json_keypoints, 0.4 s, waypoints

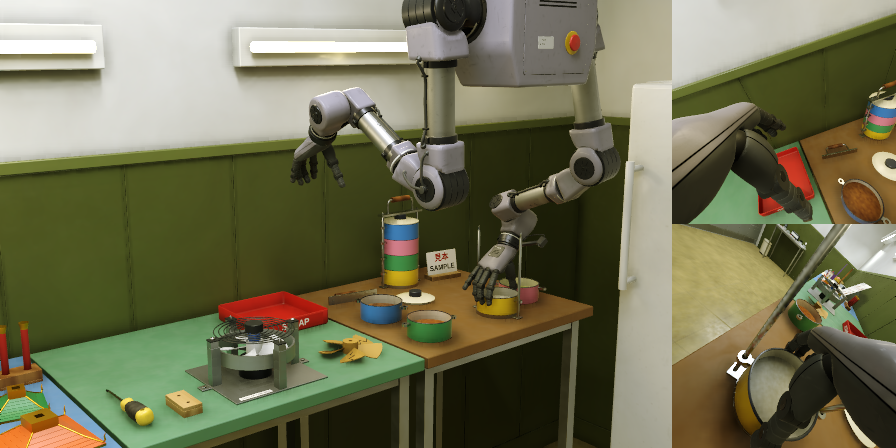R 226 -226 44, 0 2 -100, -7 100 2, 96, tips 19 -18 120, 25 99 122, 5 101 122, -15 96 121, -43 116 93. L 423 195 381, 4 -34 -94, -100 -3 -3, 96, tips 15 12 123, 26 -105 124, 5 -106 125, -16 -106 122, -40 -102 103. Base. Camera -1087 1393 664, 76 -62 -20, -63 -77 -1
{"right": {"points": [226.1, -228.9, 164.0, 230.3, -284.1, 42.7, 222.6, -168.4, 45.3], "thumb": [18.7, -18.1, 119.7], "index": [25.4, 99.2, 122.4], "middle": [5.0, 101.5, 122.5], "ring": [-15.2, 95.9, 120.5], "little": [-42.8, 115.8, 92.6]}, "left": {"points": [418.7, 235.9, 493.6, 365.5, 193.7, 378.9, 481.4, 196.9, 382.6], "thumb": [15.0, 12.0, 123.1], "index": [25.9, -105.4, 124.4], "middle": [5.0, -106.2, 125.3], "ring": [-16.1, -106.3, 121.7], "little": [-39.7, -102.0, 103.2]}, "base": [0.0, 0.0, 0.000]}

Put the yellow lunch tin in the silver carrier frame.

{"right": {"points": [224.1, -230.3, 188.9, 228.7, -285.4, 67.6, 220.1, -169.8, 70.2], "thumb": [18.8, -20.0, 118.5], "index": [25.5, 101.8, 122.2], "middle": [5.0, 103.8, 122.5], "ring": [-15.3, 98.2, 120.5], "little": [-42.8, 117.9, 90.5]}, "left": {"points": [418.7, 235.8, 493.6, 365.5, 193.6, 379.0, 481.4, 196.7, 382.7]}, "base": [0.0, 0.1, 0.000]}
